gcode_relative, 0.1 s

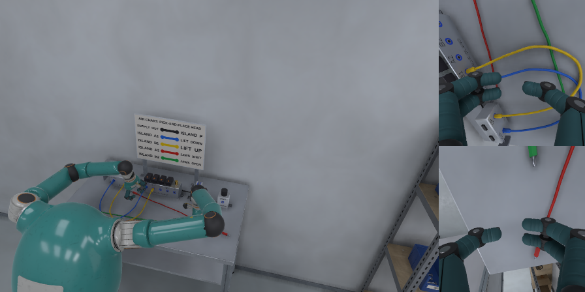R 375 -433 76, 6 -4 -100, 99 -13 6, 26, tips 0 -22 129, 12 21 130, -12 21 131. L 467 -62 121, 30 -7 -95, -85 42 -30, 27, tips 0 22 129, 12 -21 131, -12 -21 130. Base. Camera -743 -681 1258, 84 13 -52, 20 -98 8

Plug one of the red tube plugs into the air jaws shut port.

T1 G91 G1 X-4.3 Y-7.7 Z-1.3 A0.7 B1.0 C-2.1 S26.5
T2 G91 G1 X-4.5 Y-7.4 Z1.4 A0.8 B4.5 C3.0 S26.2
